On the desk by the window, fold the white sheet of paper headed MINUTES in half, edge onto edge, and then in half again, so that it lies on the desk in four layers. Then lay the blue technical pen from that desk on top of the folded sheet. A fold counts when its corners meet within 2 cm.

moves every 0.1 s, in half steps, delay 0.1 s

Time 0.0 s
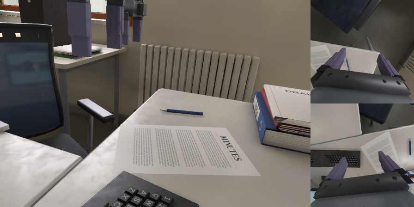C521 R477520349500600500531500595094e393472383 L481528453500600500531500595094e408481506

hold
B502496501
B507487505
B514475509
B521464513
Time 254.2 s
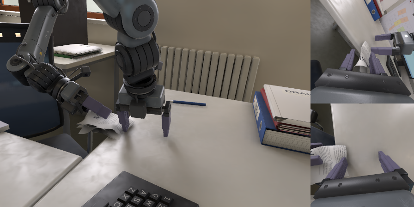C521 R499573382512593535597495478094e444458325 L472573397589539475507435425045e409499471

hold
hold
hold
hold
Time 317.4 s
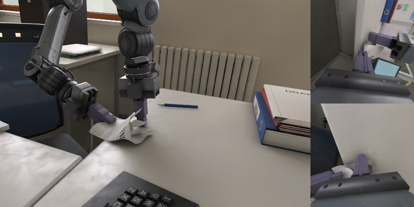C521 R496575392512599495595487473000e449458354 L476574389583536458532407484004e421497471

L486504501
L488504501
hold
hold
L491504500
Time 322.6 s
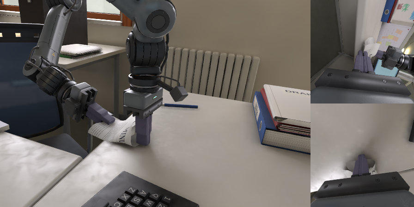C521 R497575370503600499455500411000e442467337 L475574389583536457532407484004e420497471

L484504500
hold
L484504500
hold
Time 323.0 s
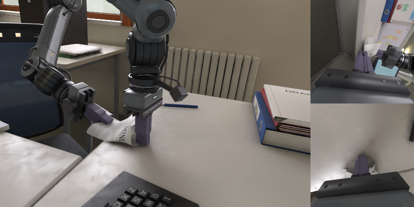C521 R497575370503600499455500411000e442467337 L474574388583535458532406484004e420497470

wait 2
L492506502
R499504497 L495506502
R501496498 L497504501
R502484496 L497504501
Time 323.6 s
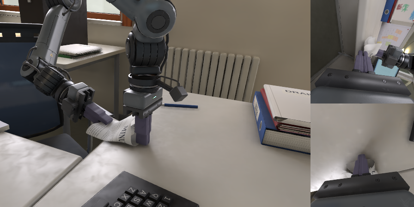C521 R497575370503600499455500411000e441467337 L474574388583536458532407484004e420497470

R505468498
R508458498 L498504499
R511450501498498495500
R512448504496496491500
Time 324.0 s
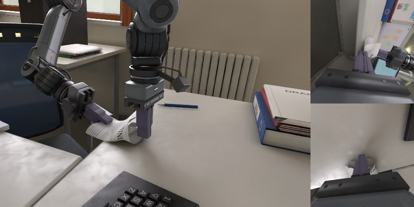C521 R498569369503600499455500411000e442465333 L474574388583536457532407484004e420497471

R509454509496494491500
R508462518498492492500
R508468532496488491500
R505474546495484493500
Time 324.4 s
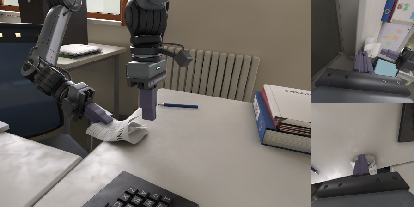C521 R500559372510599497459501409000e443462328 L474574388583536457532407484004e420497471

R503482554496482495500 L499504502
R502488551496480495500 L502504501502498501500
R495494547494476494500 L506504501502496501500
R490500544493472496500 L507504499501494503500
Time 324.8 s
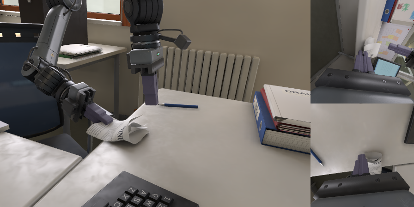C521 R501554382516599495472500404000e445460333 L474574388583536458532407484004e420497470

R486504543494470499500 L509504500501494503500
R484506539494470499500 L509504500502494501500
R484506530496474500500 L507504499502494501500
R486506522496480500500 L505504498
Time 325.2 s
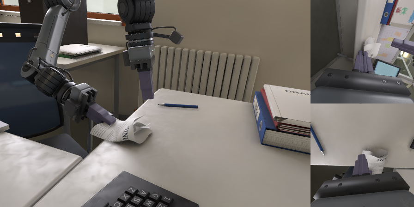C521 R498555391519598494493495400000e446460338 L476574388585536461533407485004e420497468

R493504510497490501500 L503504499501498503500
L502502501
hold
hold
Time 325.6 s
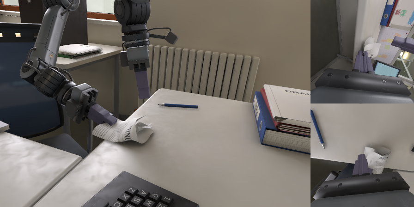C521 R496556394519598493503493400000e447460340 L477574388586536463533407486004e419497467

R501502503497484501500
R502504505495466502500
R502506508491452504500
R502510508488440505500
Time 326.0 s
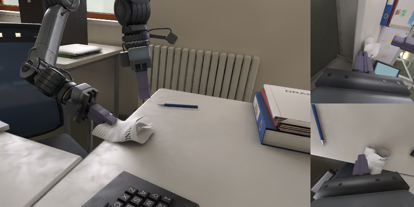C521 R497556395520598494515491402000e448459340 L477574388586536463533407486004e419497467

R502516508488434505500
R501520507487432507500
R500522504487434507500
R499524502490436506500
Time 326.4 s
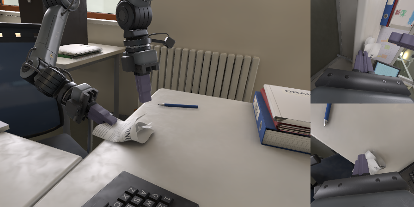C521 R497560396518598494560484421000e450456345 L477574388586536463533407486004e419497467

R498532499492440507500
R496536498492442507500
R496536495494454506500
R496536491495470504500
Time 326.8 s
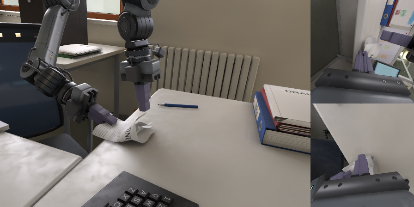C521 R497566397516599495589483458000e451455351 L477574388586536463533407486004e419497467

R494534485497484501500
R493530487500494500500
R495522488
R500514496500500500500
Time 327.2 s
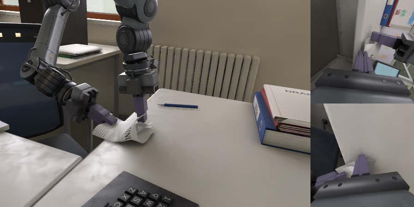C521 R496574394515599495595484472000e449457353 L477574388586536463533407486004e419497467

R500508500
hold
hold
hold
L496504500
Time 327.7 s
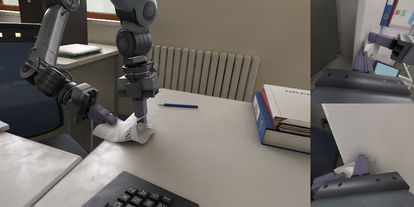C521 R496575393515599495595485473000e449458353 L477574388586536463533407486004e419497467

L495504502
L492504502
L489504503
L487504502
L486504501
L483504502
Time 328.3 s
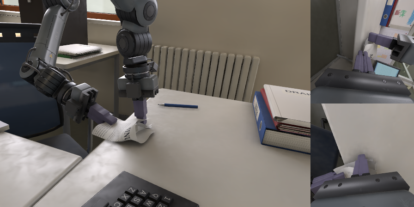C521 R496575393514599495595485473000e449458353 L477574388586536463533407486004e419497467

hold
L484504500
L484504500
hold
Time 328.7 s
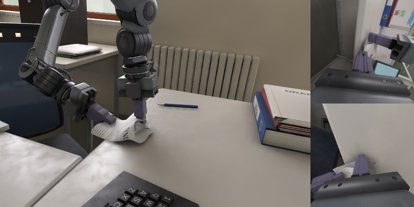C521 R495575393514599495595485473000e449458353 L476574389586536463533407486004e419498467

hold
hold
L490506497501502503497
R503502499 L493504496
R504488505 L496502495
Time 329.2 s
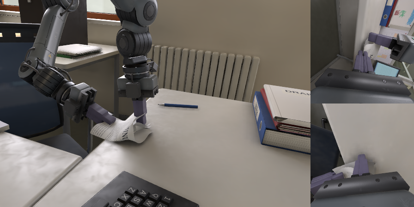C521 R495575393514599495595485473000e449458354 L476574389586536463533407486004e418498467

R504470509501504498500 L501502498502500501505
R508448515502520496500 L500506500502500501505
R509432512506542494500
R505426498510566494500 L500506500
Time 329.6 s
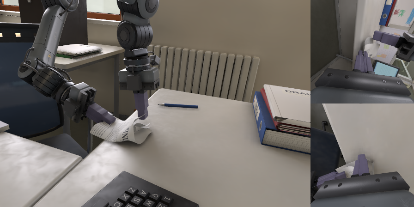C521 R496569395515599494593484466000e450455351 L476573388586535463532406486003e418498467

R502428476514586496500
R495444459516594495500
R489458449516594495500
R484474437515588497500
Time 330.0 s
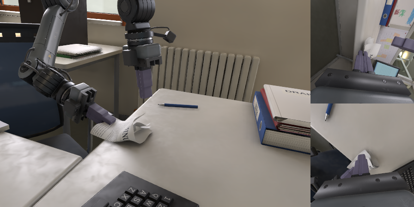C521 R497553391517598495557486419000e451452338 L476573388586535463532406486003e418498467

R481484426515582497500
R478490415514574499500
R475494412514568499500 L497502501500498504500
R476498414513560500500 L500492500493494505500
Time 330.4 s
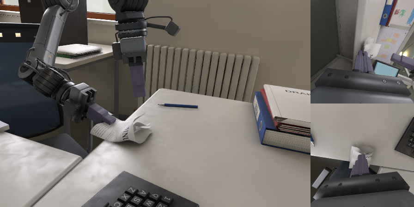C521 R493549376516599496497496400000e444455320 L476574388586535463532406486003e418498467

R477502417512552502500 L502480501483490507500
R477504421511542501500 L503468504470484509500
R478506427508534502500 L504458505459480509505
R482506440506526501500 L506452501449478511500e497500514
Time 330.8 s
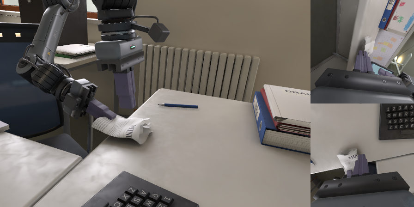C521 R488549357515599499458506409000e433457304 L476569388587535465538407501002e418498469

R487506457504516500500 L508452502443476513500e498500512
R494504478502508501500 L512456504441474513500
L512460504438474514500
L511464501435478515500
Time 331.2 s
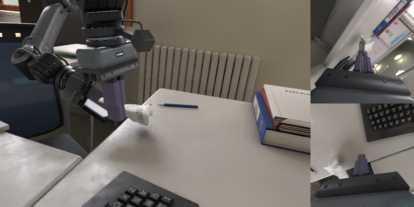C521 R485550347514599501446508416000e426456297 L478559389590529468542421545002e417498472

L509470500433480514500
L508476498430482512500e487502500
L508480498429482514500e488502496
L508486498427484517500
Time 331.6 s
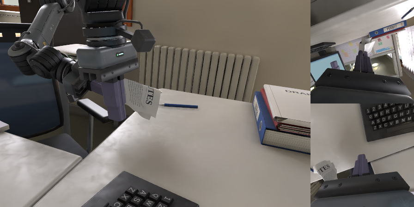C521 R485550347514599501446508416000e427456297 L480552389592523469538460583002e414499473

L506492497431486518500
R500500500 L504496497458490511500
hold
L500500500497500501500
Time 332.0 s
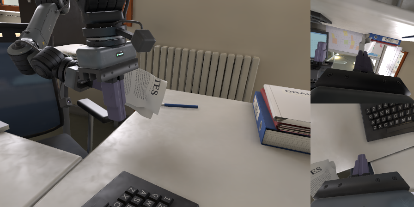C521 R485550347514599501446508416000e427456297 L482550389593519469530505595002e410499473

hold
hold
hold
L501498498495498502500
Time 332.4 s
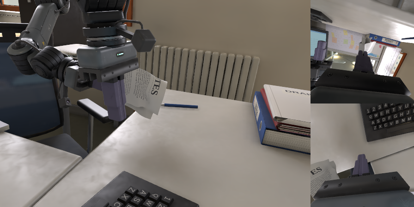C521 R485550347514599501446508416000e427456297 L482550389593519469530507595002e410499473

L501496498486496504500
L502498496471494507500
L503498495455492512500
L503500495444490515500e489502492
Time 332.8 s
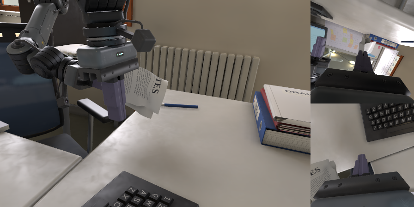C521 R485550347514599501446508416000e427456297 L482549388593519469527519594002e409500472

L501500494439488517500
L502500492436490518500
L502504492435490519500
L501510494435490519500
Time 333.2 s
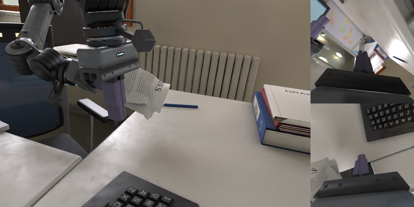C521 R485550347514599501446508416000e427456297 L482549387594516469515561577002e405500470

L500516491433490518500e483500477
L500522491438490519500e487498473
L501526494447492519500
R503502511498498499500 L495536497453492520500
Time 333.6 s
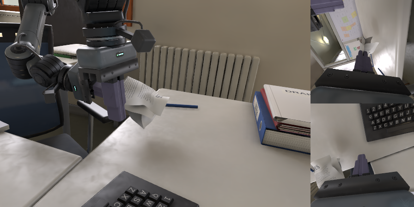C521 R485550347514599501446508416000e427456297 L483553385594514469499592539002e401500465

R506506523498496499500 L488548498458492518500
R509508539497492501500 L482556499470494518500
R512510545497490501500 L480558503484496517500
R514510553497490501500 L483552507496498516500
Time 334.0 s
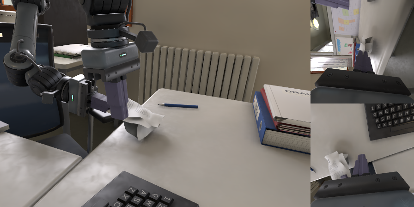C521 R486551352514599500449507414000e429457301 L480563384593518469484598509002e397499457

R513512552496490500500 L483544507501500514500
R511510542496492500500 L485532506503500511500
R506506526498494499500 L489522503504500509500
R502502513 L496512500
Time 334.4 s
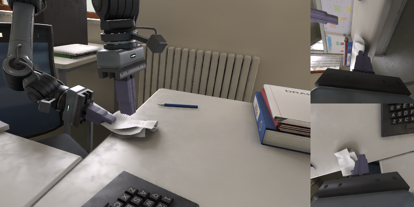C521 R489553363513599498455504411000e435460310 L477572386592526470475596508003e395498454

hold
hold
hold
R501502507499500502500
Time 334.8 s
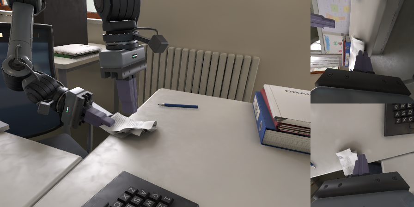C521 R489553364514599498456504410000e436460311 L476573386591528470473596509003e395498454

R500504516500498504500
R500506525500496504500
R500508530499496506500
R499512531499496506500
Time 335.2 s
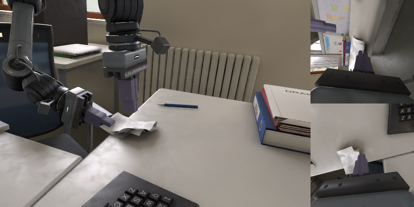C521 R489555368511599498458503409000e438460315 L476573386591528470473596509003e395498454

R501516532499496506500
R501520528499496506500
R502522526502496505500
R504526522503496504500
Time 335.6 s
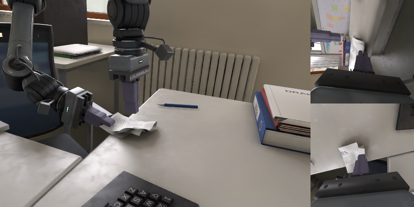C521 R490558375506600498461500408000e441462323 L476573386591528470473596509003e395498454

R505530521501498503500
R503534515500498504500
R502536508502498505500
R502536501
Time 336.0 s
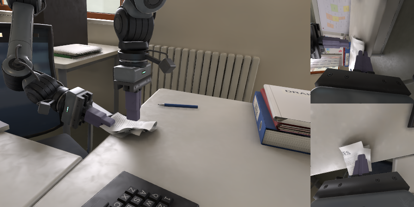C521 R490565379503600499463500407000e442464331 L476573386591528470473596509003e395498454

R504534497
R503532499502500501500
R503526499
R501518498
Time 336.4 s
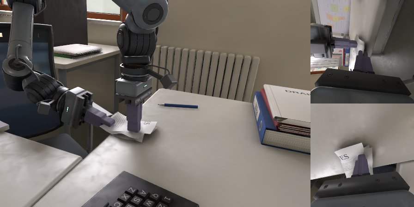C521 R491573379501600500463500407000e442466336 L476573386591528470473596509003e395498454

R501514498
hold
hold
hold
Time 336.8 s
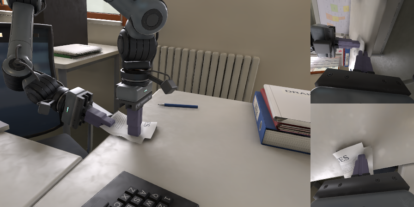C521 R491575379501600500463500407000e442467338 L476573386591528470473596509003e395498454

R498500499
R498498499
R498498499498502499500
R496500498500504500500
R495502497500506500500
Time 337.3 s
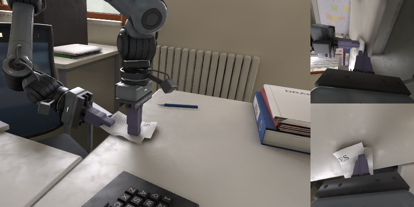C521 R491574378502600499462500407000e442467337 L476573386591529470473596509003e395498454

R493500496500508500500
R490500497500508500500
R490500497500508500500
R492500498500508500500
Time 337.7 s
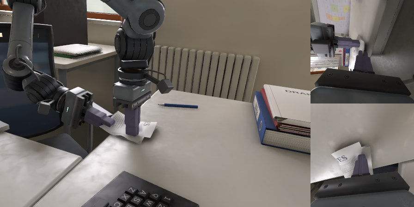C521 R490574378502600500457500410000e441468335 L476573386591529470473596509003e395498454

R493500496499508502500
R495502497499506502500
R496502498500504500500
hold
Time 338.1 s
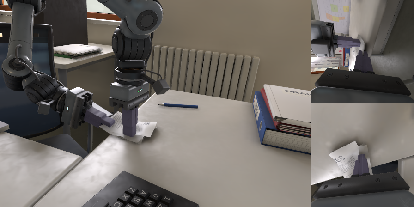C521 R488574377501600499452500412000e440468334 L476573386591529470473596509003e395498454

R498500499
hold
hold
R501498503500498500500
R505494503500494500500
